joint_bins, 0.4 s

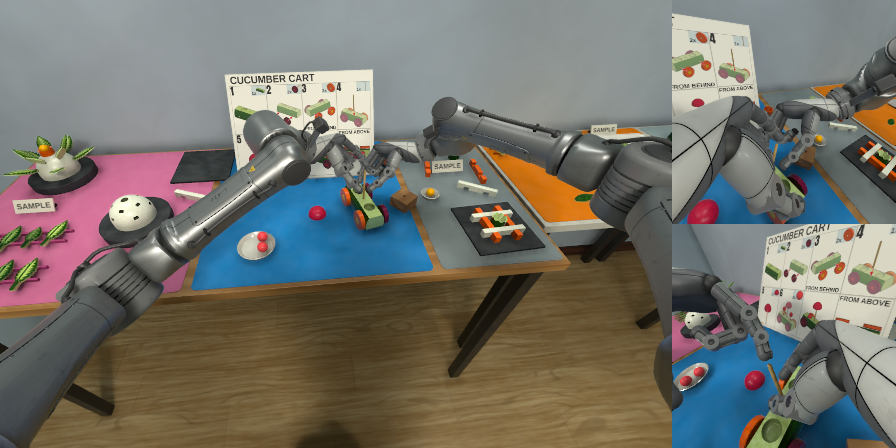R joints 69 51 -68 72 133 -46 -2, 736 -140 98, -36 63 -69, 87 50 0, 12, tips 15 30 134, 17 70 135, 7 47 81, -11 44 71. L joints 55 22 -42 97 51 -59 68, 688 -118 159, -19 -69 -70, -96 26 0, 51, tips 11 -5 134, 16 -98 135, 7 -47 81, -10 -43 71. Torso joints 677. Base. Camera 138 -9 556, 71 -6 -71, -9 -100 0

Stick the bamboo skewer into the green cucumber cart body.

128 128 128 128 128 128 128 29 128 128 128 128 128 128 128 128 128 128 128 128 125 127 127 126 126 131 126 126 128 128 128 128 128 128 128 128 128 128 128 128 128 128 128 128
